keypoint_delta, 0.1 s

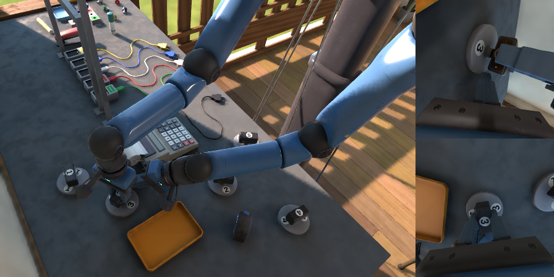R -171 757 400, 0 100 -1, -90 0 44, 28. L -151 782 450, -84 53 6, -53 -85 5, 0. Base. Camera 1678, 7 78 63, 100 -9 0

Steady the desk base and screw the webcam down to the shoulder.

R498501499524501489478501512 L498509499501502502506509502 B500500500
